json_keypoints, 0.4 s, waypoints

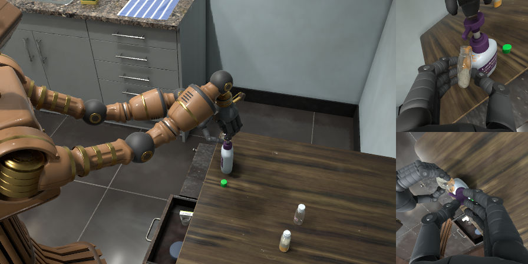R 760 -162 941, 14 -2 -99, 26 -97 5, 5, tips 0 -12 145, 23 11 147, 0 11 147, -23 11 147. L 789 -103 857, 41 -79 -47, -87 -19 -45, 19, tips 0 24 144, 23 -14 146, 0 -13 146, -23 -12 147. Camera 129 -1068 1931, 36 65 -67, 87 -50 -1
{"right": {"points": [743.2, -160.0, 1060.0, 756.4, -149.9, 940.5, 762.8, -174.1, 941.8], "thumb": [0.0, -12.0, 144.8], "index": [23.0, 10.8, 146.6], "middle": [0.0, 10.7, 146.6], "ring": [-23.0, 10.7, 146.9]}, "left": {"points": [740.2, -9.0, 913.2, 771.8, -107.0, 848.4, 806.2, -99.7, 866.1], "thumb": [0.0, 23.6, 144.3], "index": [23.0, -13.9, 146.3], "middle": [0.0, -13.4, 146.1], "ring": [-23.0, -11.7, 146.6]}}

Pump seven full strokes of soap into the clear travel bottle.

{"right": {"points": [743.2, -158.3, 1060.4, 756.4, -148.2, 940.9, 762.9, -172.5, 942.2], "thumb": [0.0, -11.9, 145.3], "index": [23.0, 10.9, 147.0], "middle": [0.0, 10.9, 147.0], "ring": [-23.0, 10.4, 147.0]}, "left": {"points": [739.2, -7.6, 912.6, 777.3, -104.2, 851.1, 798.7, -99.6, 862.1], "thumb": [0.0, -4.5, 131.3], "index": [23.0, 3.9, 138.5], "middle": [0.0, 5.4, 137.2], "ring": [-23.0, 3.3, 140.5]}}
